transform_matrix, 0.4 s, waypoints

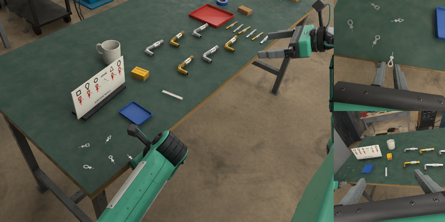R 387 -535 282, 90 12 -42, 12 -99 -2, 110. L 572 -126 5, 59 -6 -81, -12 -99 -1, 18. Camera 215 278 761, 38 -60 -71, -82 -56 4
right matrix: 0.415 0.124 0.901 0.387 0.035 -0.992 0.121 -0.535 0.909 -0.019 -0.416 0.282; gripper: 0.110
left matrix: 0.800 -0.117 0.589 0.572 -0.100 -0.993 -0.061 -0.126 0.592 -0.010 -0.806 0.005; gripper: 0.018

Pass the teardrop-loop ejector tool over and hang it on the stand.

right matrix: 0.410 0.142 0.901 0.393 0.047 -0.990 0.134 -0.529 0.911 -0.013 -0.412 0.280; gripper: 0.070
left matrix: 0.800 -0.118 0.589 0.572 -0.100 -0.993 -0.062 -0.127 0.592 -0.009 -0.806 0.007; gripper: 0.010
